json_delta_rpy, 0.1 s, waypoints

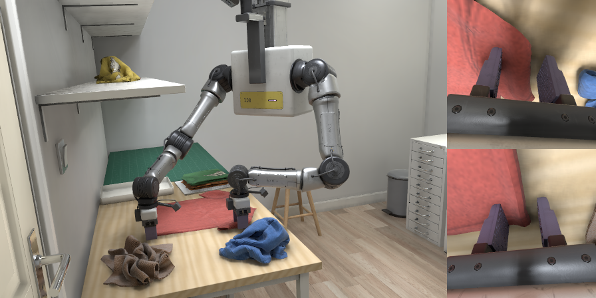R 602 -145 14, 0 0 -100, 61 79 0, 38. L 365 78 20, 0 0 -100, 62 79 0, 46. Base. Camera 1353 852 576, -75 -63 -22, -63 77 -6

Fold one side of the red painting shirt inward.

{"right": {"position": {"x": -3.1, "y": -2.5, "z": -4.0}, "rotation": {"roll": 0.1, "pitch": 0.0, "yaw": 0.1}, "grip": 0.31}, "left": {"position": {"x": -3.1, "y": -2.5, "z": -2.0}, "rotation": {"roll": 0.0, "pitch": 0.1, "yaw": 0.1}, "grip": 0.37}, "base": {"forward": 0.2, "left": 0.3, "turn_left": 0.0}}
